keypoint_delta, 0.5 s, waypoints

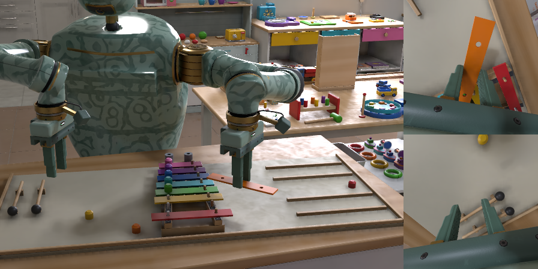R -322 498 1125, 0 100 0, -25 0 -97, 36. L 88 499 1072, 1 100 1, -51 1 -86, 26. Base. Camera 1456, 0 35 94, 100 0 0

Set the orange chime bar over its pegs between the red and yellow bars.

R500500500500500500500500500 L406510477524501505475501494 B500500500
